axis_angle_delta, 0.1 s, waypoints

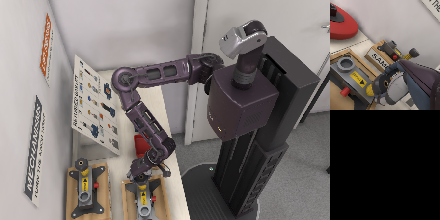R 421 -4 134, -1 0 -100, 97 -24 -1, 44, tips 9 8 104, 20 64 105, 4 65 105, -8 34 48, -18 34 44. Base. Camera 541 495 1190, -25 -57 -78, -91 41 -1

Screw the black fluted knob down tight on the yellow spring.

position: 0.2 -0.1 0.0; rotation: -0.02 -0.01 -1.00 47.3; gripper: 2.9; thumb: 0.8 3.2 -0.7; index: -0.1 -1.5 -0.3; middle: 0.1 -1.4 -0.5; ring: 0.0 0.1 -0.1; little: 0.0 0.0 0.0
base: 0.0 0.0 0.0
